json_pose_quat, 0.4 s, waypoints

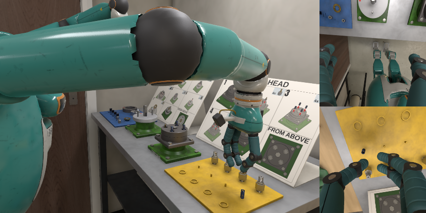R 542 -359 89, 0 2 -100, 14 99 2, 15, tips 0 -16 145, 12 16 147, -12 15 146. L 432 173 274, 0 0 -100, 0 -100 0, 126, tips 0 75 145, 12 -74 147, -12 -74 147. Base. Camera 109 -726 355, 48 85 -23, 87 -49 2
{"right": {"position": [0.542, -0.359, 0.089], "rotation": [0.001, -0.069, -0.998, -0.010], "gripper": 0.015, "thumb": [0.000, -0.016, 0.145], "index": [0.012, 0.016, 0.147], "middle": [-0.012, 0.015, 0.146]}, "left": {"position": [0.432, 0.173, 0.274], "rotation": [0.001, -1.000, -0.001, 0.001], "gripper": 0.126, "thumb": [0.000, 0.075, 0.145], "index": [0.012, -0.074, 0.147], "middle": [-0.012, -0.074, 0.147]}, "base": [0.000, 0.000, 0.000]}

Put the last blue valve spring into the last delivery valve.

{"right": {"position": [0.545, -0.384, 0.072], "rotation": [-0.002, -0.064, -0.998, -0.005], "thumb": [0.000, -0.016, 0.146]}, "left": {"position": [0.432, 0.173, 0.275], "rotation": [0.001, -1.000, -0.001, 0.000]}}
